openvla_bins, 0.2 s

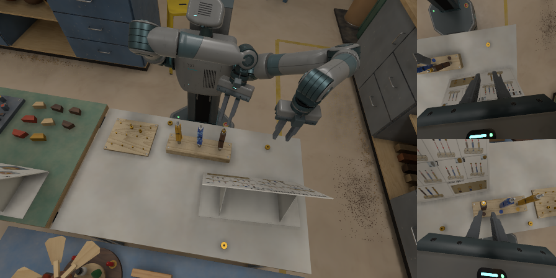R 68 -77 899, -23 77 59, -91 -39 16, 25. L 269 -11 815, -7 52 85, 99 15 -1, 36. Base. Camera 1756, 7 -52 -85

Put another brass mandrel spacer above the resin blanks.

99 123 141 131 113 102 50 127 128 128 128 128 128 72 128 128 128
